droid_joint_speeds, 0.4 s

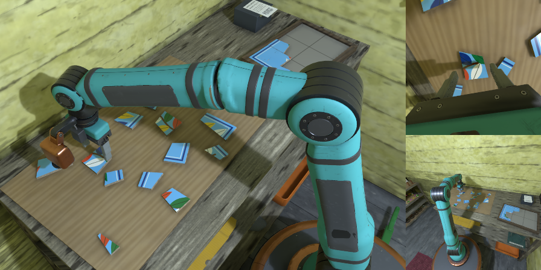R joints -27 14 94 0 72 -75, 711 330 55, 0 0 -100, -98 -20 0, 73. Camera 51 563 856, 47 -46 -76, -70 -72 0

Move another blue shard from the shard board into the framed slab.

[0.00, 0.00, 0.00, 0.00, 0.00, 0.00, 0.33]
